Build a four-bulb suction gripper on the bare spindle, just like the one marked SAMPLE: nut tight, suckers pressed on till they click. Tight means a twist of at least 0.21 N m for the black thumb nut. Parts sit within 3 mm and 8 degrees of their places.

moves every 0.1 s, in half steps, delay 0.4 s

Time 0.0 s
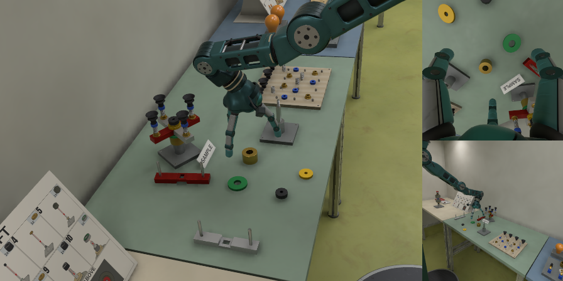C536 R499688513500600500400500506148t500416653i573542653m427542653e539607491

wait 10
R500500506504504499500t500506500i495497500m505497500
R501500513508510500500t500512500i490494500m510494500
R504500518513516499500t500511500i490494500m510494500
R505500520513518499500t500509500i491495500m509495500
R502498515508512500500t500506500i491495500m509495500
Rt500505500i491495500m509495500
Rt500505500i491495500m509495500
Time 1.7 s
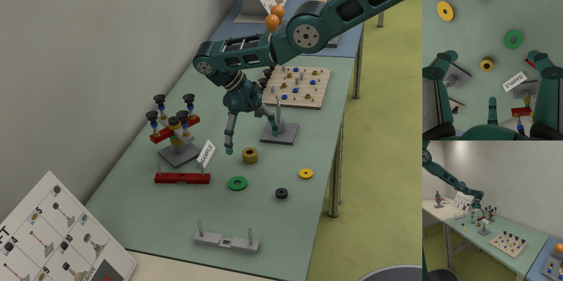C536 R499688515501600504401500510133t500425653i565537653m435537653e539607491

Rt500507500i491495500m509495500
Rt500508500i490494500m510494500
Rt500508500i490494500m510494500
Rt500508500i490494500m510494500
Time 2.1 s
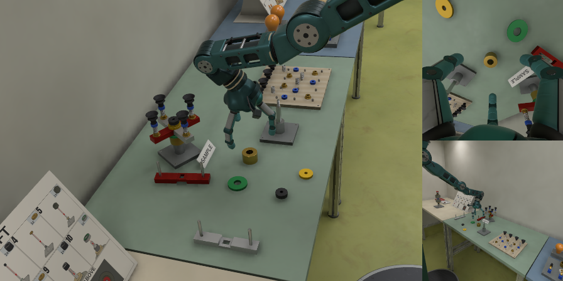C536 R500688518501600509402500518111t500433653i554531653m446531653e539607492

R500500500502502501500t500508500i491495500m509495500
R498500501504504501500t500508500i495497500m505497500
R495500505505508503500t500510500i497498500m503498500
R489498511508514508500t500501499i498499499m502499499
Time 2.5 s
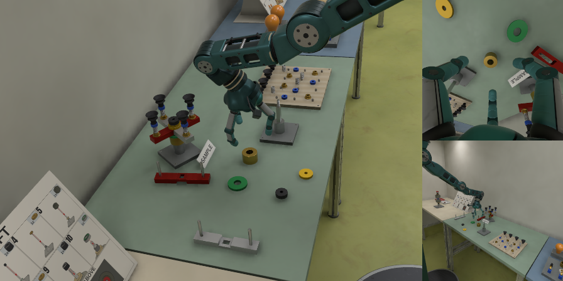C536 R500688518501600509402500518087t500443653i542525653m458525653e539607492

R485498517511520511500t500506498i489494497m510494497
R484498521515528514500t500503500i499500500m501500500
R481496524516534517500t500505501
R481494526518540519500t500501501i502501501m499501501
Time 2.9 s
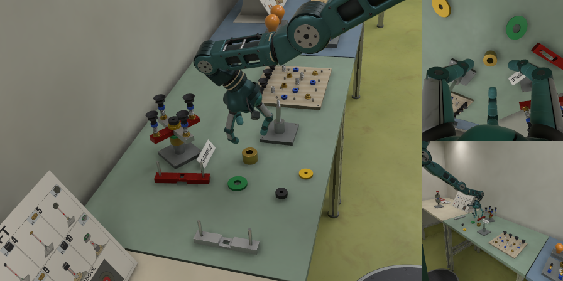C536 R499688518500599513402497522069t500454653i536521653m464521653e539607492

R482488528519546522500t500502500i502501500m498501500
R487486527519552524500
R490482528518556525500
R495480526516562527500t500501500
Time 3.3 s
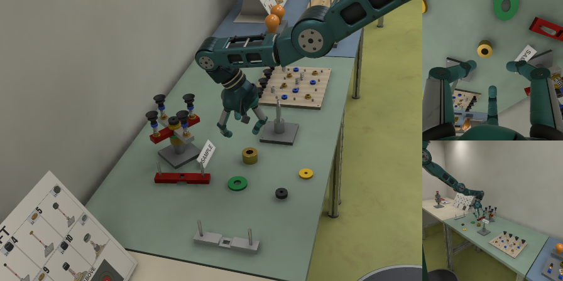C536 R495687523494597525410484541063t500458653i533519652m466519652e541610492

R503476521514566526500
R508474517510568525500
R514474510505570526500
R518476501501572527500
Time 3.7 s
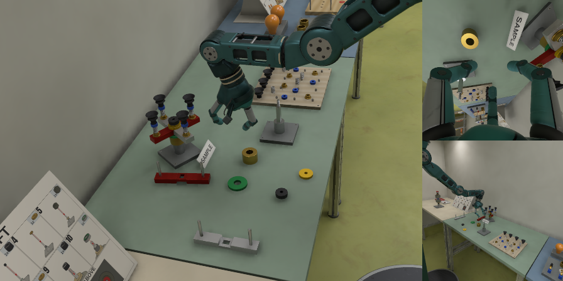C536 R493683530490591541437462568064t500459653i535520652m465520652e546615491

R520476493495572526500
R523474483491572525500
R525474476488570522500
R525476469482566520500
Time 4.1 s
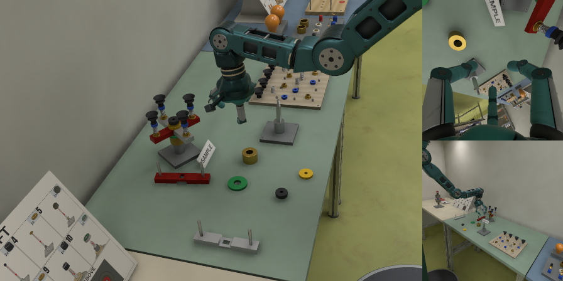C536 R495678533497586550486450585064t500460653i535520652m465520652e552621490

R522476464480562522500
R521476460478558519500
R520476458477552517500
R518474457476546514500
